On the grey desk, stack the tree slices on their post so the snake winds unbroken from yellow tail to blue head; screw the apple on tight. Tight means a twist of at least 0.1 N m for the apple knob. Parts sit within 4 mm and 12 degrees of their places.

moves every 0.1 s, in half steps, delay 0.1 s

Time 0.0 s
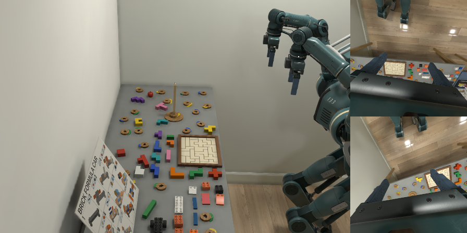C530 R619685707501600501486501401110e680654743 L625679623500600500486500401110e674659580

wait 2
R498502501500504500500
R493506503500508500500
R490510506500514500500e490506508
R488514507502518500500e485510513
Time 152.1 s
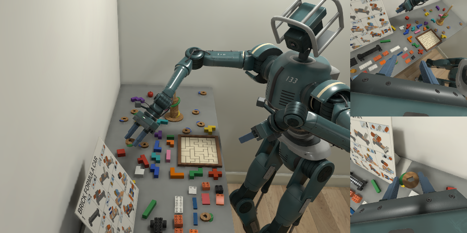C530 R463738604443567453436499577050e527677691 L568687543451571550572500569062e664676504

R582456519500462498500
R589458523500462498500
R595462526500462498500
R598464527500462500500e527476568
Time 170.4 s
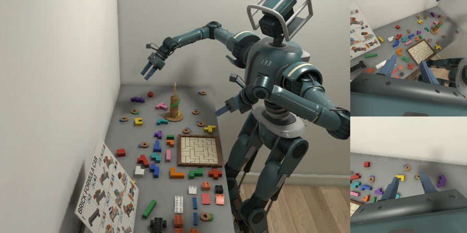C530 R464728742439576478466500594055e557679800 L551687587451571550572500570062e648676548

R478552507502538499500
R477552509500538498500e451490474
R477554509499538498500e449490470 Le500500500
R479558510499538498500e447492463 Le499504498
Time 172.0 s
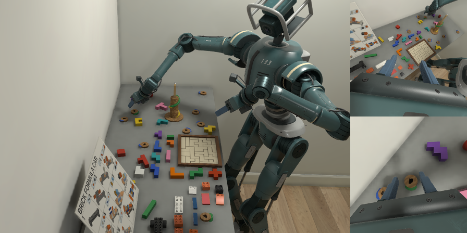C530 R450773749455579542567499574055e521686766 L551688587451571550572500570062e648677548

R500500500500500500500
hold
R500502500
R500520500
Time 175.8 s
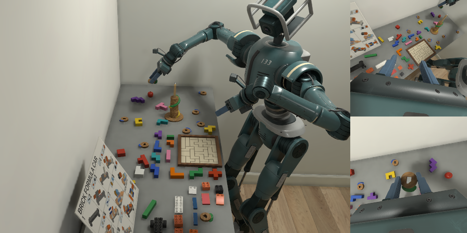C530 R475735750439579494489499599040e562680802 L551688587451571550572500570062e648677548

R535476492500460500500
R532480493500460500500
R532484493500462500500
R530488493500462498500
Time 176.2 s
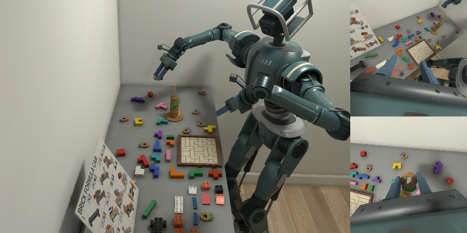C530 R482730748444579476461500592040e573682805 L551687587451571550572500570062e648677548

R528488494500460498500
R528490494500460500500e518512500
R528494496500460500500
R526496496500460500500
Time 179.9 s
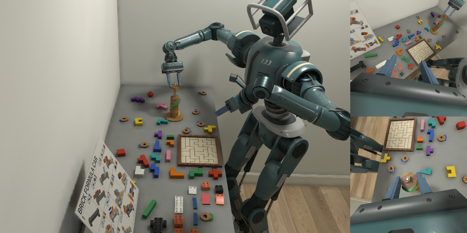C530 R507739736519579442405501470041e563681802 L551687587451571550572500570062e648677548

R500554500
R500540500
R500524500
R500516500
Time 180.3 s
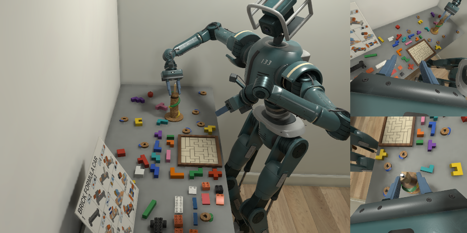C530 R508750736519579441405501470041e559680801 L551687587451571550572500570062e648677548

hold
R500502500
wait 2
R500502500502500500516
R500500500
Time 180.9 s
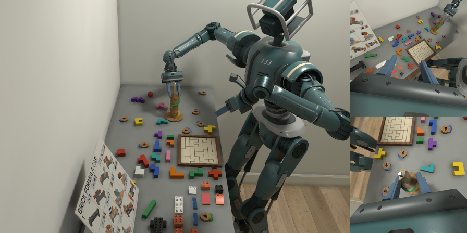C530 R508752736519579441405501470041e559680801 L551687587451571550572500570062e648677548

R500500502500500500500
hold
R500500500
hold
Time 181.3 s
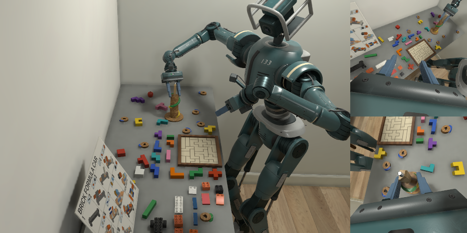C530 R507752736519579442405501470041e559680801 L551688587451571550572500570062e648677548

hold
hold
R499492506
R496480516
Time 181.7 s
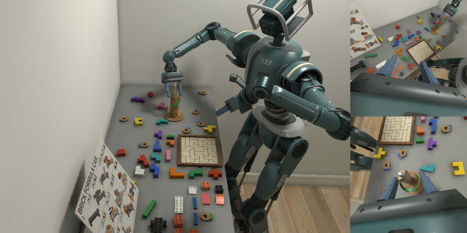C530 R507752736519579442405501470057e559680801 L551687587451571550572500570062e648677548

R495460521
R495438523500498500500e523510507
R497424512
R502420492500500500500
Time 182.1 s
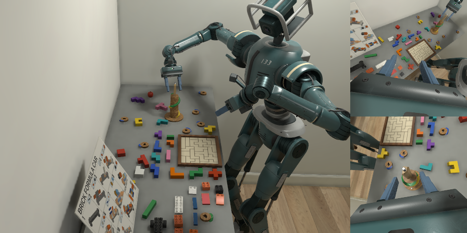C530 R506743740519579442405501470057e563681802 L551688587451571550572500570062e648677548

R505420479500502500500
R505420477500504500500
R504428482
R502444490500498498500
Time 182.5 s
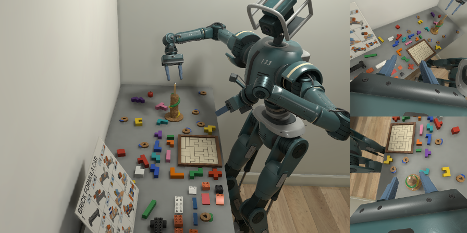C530 R507725737518579442404500471057e565681803 L551687587451571550572500570062e648677548

R501464496
R500486500498498500500
hold
hold
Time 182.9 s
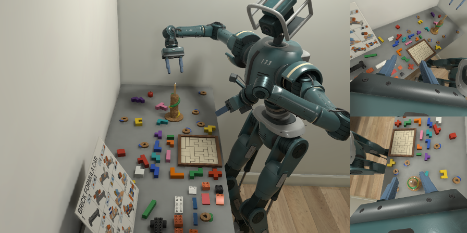C530 R507717736519579442404501471057e563681802 L551688587451571550572500570062e648677548

hold
hold
B501503500
B502506500
B503510500
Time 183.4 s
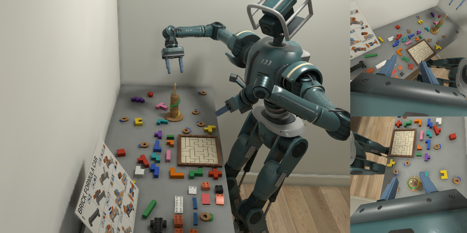C530 R507717736519579442404501470057e564681802 L551687587451571550572500570062e648677548

R500500498 B503513500
B504516500
B505518499
B506521499
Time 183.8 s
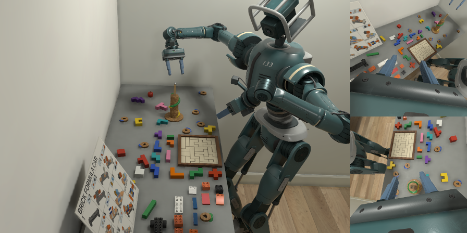C530 R508717730519579442404501470057e565681797 L552687581451571550572500570062e649677542

B507524500
B508527500
B508529499
B508531499
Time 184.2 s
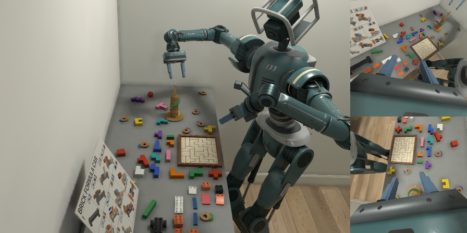C530 R510717720519579442404501470057e566681786 L554687571451571550572500570062e650677531

B509533500
B510535500
B510535499
B511537499
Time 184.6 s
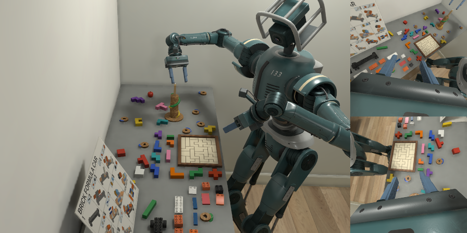C530 R512717705519579442404501471057e569681772 L556687556451571550572500569062e652677517

B511538499
B510538499
B511539499
B511540500
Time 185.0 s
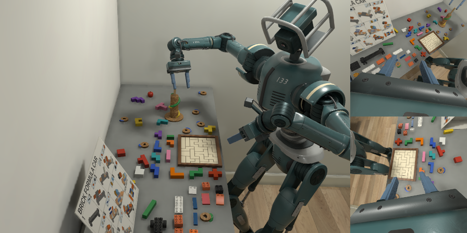C530 R515717689518579442404501471057e572681755 L558688540451571551572500569062e654677500

B511540500
B511539499
B510537499
B510536499
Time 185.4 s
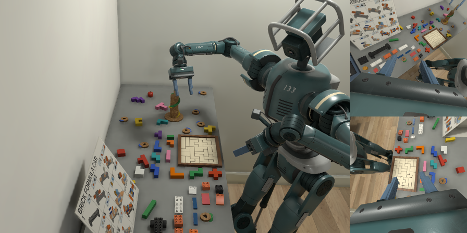C530 R518717671518579442404501471057e575681737 L561688522451571551572500569062e657677482

B510535500
B510534500
B509532499
B508530499
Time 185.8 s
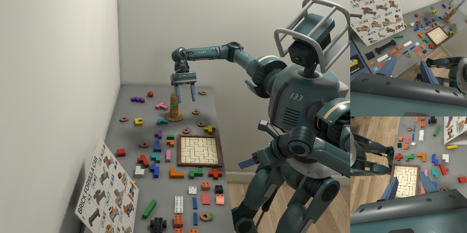C530 R521717655518579442404501471057e577681721 L563688506451571551572500569062e659677466

B508528500
B507526500
B506523499
B506521499
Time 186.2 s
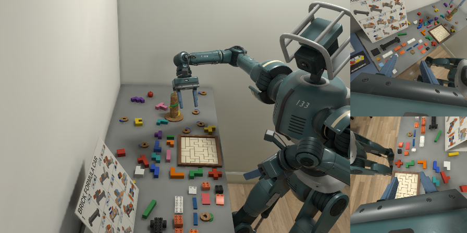C530 R523717642518579442404501471057e580681708 L565688493451571551573500569062e661677453

B505518500
B504515500
B503512500
B503509500
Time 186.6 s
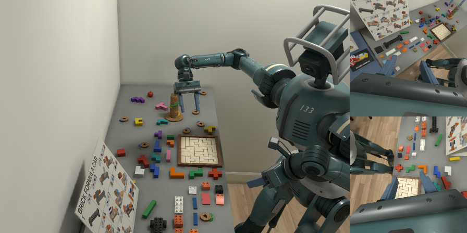C530 R524717634518579442404501472057e581681700 L566688485451571551573500569062e662677445

B502505500
hold
hold
hold
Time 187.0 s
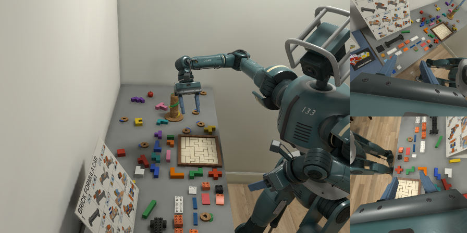C530 R524717631518579442404501472057e581681697 L567688482451571551573500569062e662677442

hold
hold
R498498489500508500500
R497498479500518500500
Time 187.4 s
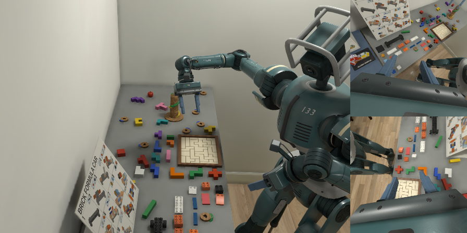C530 R524717632518579442404501472057e581681697 L567688482451571551573500569062e662677442

R493498459500526500500
R489496440500534500497
R487498433500536500500
R485500433500538500500
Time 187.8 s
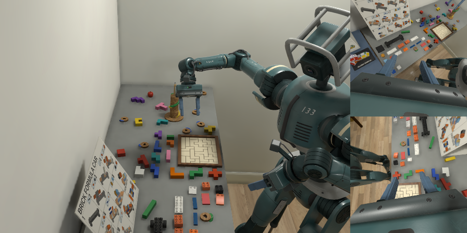C530 R523717623507579440401501490054e582681697 L567687482451571551573500569062e662677442

R484502437500538500500
R486506437498538501500
R485508441500538502500
R486510443500536500500
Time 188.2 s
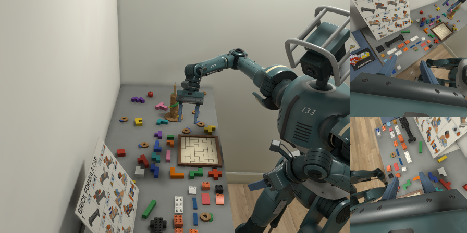C530 R519717609489579440402500519054e577679696 L567687482451571551573500569062e662677442

R486512443500538500500
R488516446500538500500
R490518446498538500500
R491520449498538500500
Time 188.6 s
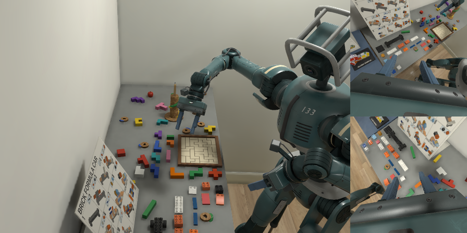C530 R516720596472580446411499545054e568677692 L567687482451571551573500569062e662677442

R491524449500538500500
R493526449500538500500e433484445
R495528450500538500500
R499530451500538500500
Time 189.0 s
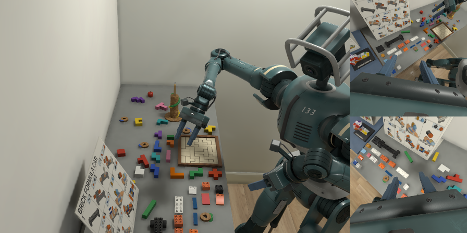C530 R515726585459580456427499568054e554674682 L567688482451571551573500569062e662677442

R503536451500538500500
R505538450498540500500
R510542449498538500500
R514546450500538500500
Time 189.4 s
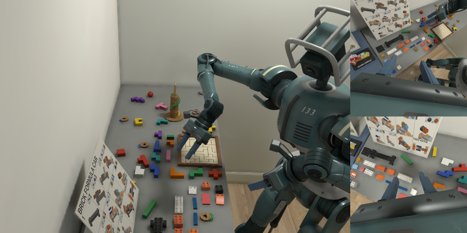C530 R515733574447579470449499586054e539675664 L567687482451571551573500569062e662677442

R520552449500538500500
R527560447500538500500e468542382
R535566446500536502500e481548379
R544570444500536502500e493558381
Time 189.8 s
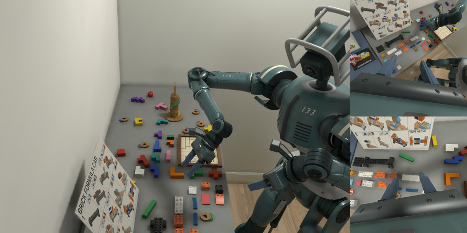C530 R519744562441579486476499597054e529683640 L567687482451571551573500569062e662677442

R549574448500534500500e508566387
R552574452500530500500e519564398
R555574455500530500500e526544397
R555572459500530500500e530524396
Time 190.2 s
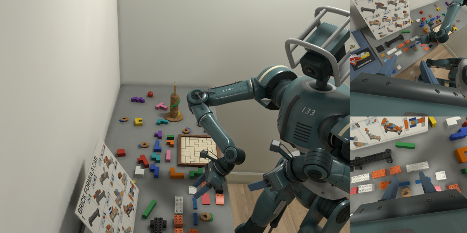C530 R529760551438579501501499600054e530696615 L567688482451571551573500569062e662677442

R537554474498524500500e527518428
R521536488498518500500e519520463
R509518498500510498500
R502504499500504498500
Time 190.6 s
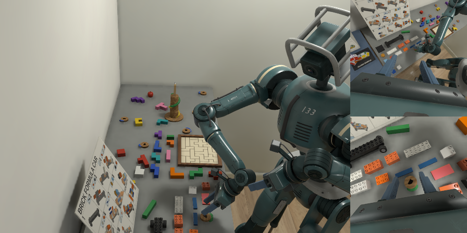C530 R538773545439578513520500598054e536701598 L567688482451571551573500569062e662677442

hold
hold
R498522500
R498542500
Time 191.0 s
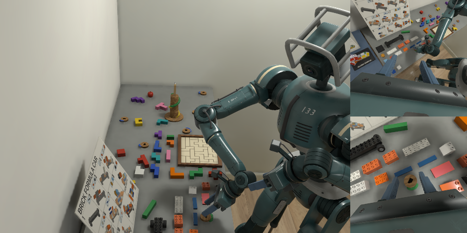C530 R538773545440579514522499598054e536702598 L567687482451571551573500569062e662677442

R500544500
R500534500
R500522498
R500510498
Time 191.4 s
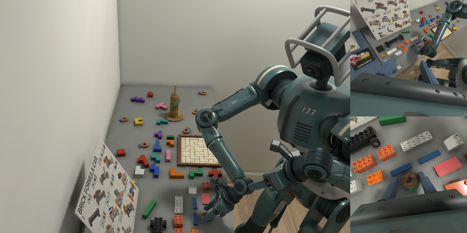C530 R538782544440579514522499598054e538707597 L567687482451571551573500569062e662677442

hold
hold
R500500500500500500480
hold
hold
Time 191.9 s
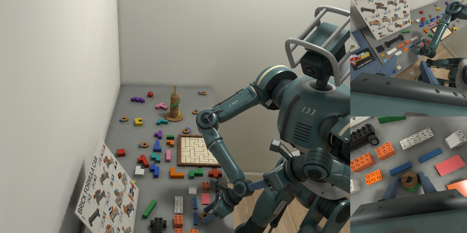C530 R538783544440579514522499598053e539707597 L567687482451571551573500569062e662677442

hold
hold
hold
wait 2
R500478500500494500500
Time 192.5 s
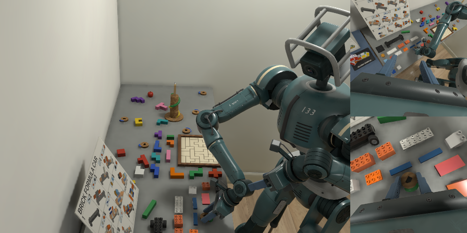C530 R538783544440579514522499598041e539707597 L567687482451571551573500569062e662677442

R503454497500488500500
R507434489500478500500
R508420483500470500500
R509414478500464500500
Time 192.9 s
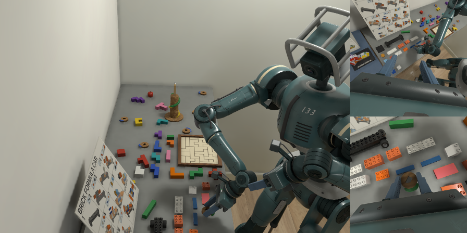C530 R539772543439579506509499600041e536702598 L567687482451571551573500569062e662677442

R508416473500464500500e482436506
R509414469500464500500e484434507
R509416471500464500500e488436509
R506422475500464500500
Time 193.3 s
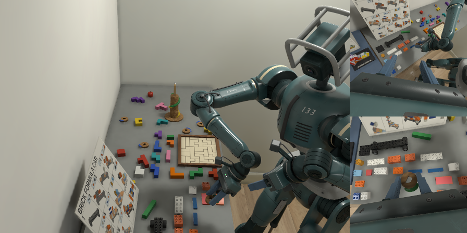C530 R541753537439579489481500598041e532688600 L567688482451571551573500569062e662677442

R505428479500464500500
R506444485500462500500
R506460491500464500500
R504478499500472500500
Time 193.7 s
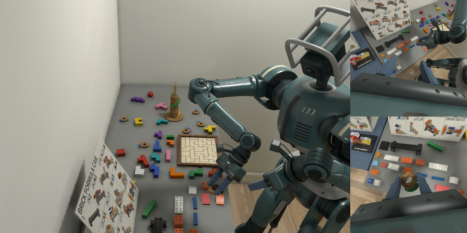C530 R542739533445579473455499589041e529677605 L567687482451571551573500569062e662677442

R502490500500480500500
R500498500500490500500
hold
hold
